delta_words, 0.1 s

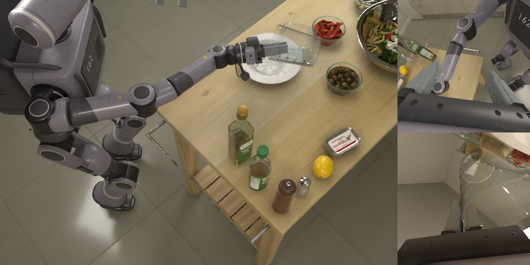R 212 1045 872, 99 -10 6, 0 53 85, 10. L -135 894 938, -15 67 -72, -72 43 55, 94. Camera 2116, -5 88 48, 100 6 0

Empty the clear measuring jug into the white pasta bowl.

R left 2 up 2 away 1 tipright 2 close 10 L right 0
